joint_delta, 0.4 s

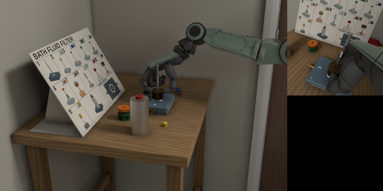R joints 30 13 87 27 -67 -8, 636 -171 52, 11 35 -93, 96 -30 0, 22, tips 23 27 128, 23 83 130, 8 53 87, -13 49 78. Torso joints 770. Base. Camera 659 1023 522, 2 -93 -37, -100 -1 -2

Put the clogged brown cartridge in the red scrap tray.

R500501518497483509484t500506499i501494499m500500493r500500494 B500500500
